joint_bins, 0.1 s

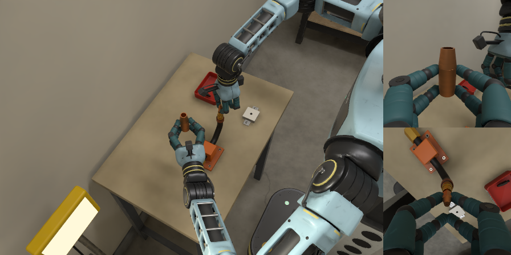R joints 90 20 -101 95 -91 78 -66, 444 -21 986, 0 1 -100, 78 -63 0, 6, tips 19 -11 130, 19 11 130, -19 5 128, -19 -5 128. L joints 29 69 -63 112 -140 -23 -73, 499 140 1048, 64 -77 0, -77 -64 0, 19, tips 18 18 130, 19 -17 130, -19 -17 130, -19 18 130. Torso joints 786. Base. Camera 162 584 1904, 31 -44 -84, -86 -50 -6

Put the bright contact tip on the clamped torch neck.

128 126 128 127 129 128 173 0 128 128 128 128 128 128 128 128 128 128 128 128 128 128 128 128 128 128 128 10 128 128 128 128 128 128 128 128 128 128 128 128 127 128 128 128
